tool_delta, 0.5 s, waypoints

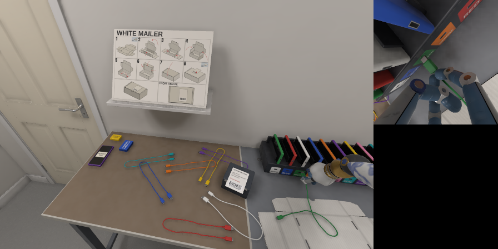R 555 665 480, -2 89 45, 4 45 -89, 11, tips 0 28 101, 5 4 143, -7 1 143. Base. Camera 719, 0 60 80, 100 0 0

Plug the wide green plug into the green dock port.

R497500510500500500497t500501500i491498495m512499493 B500500500
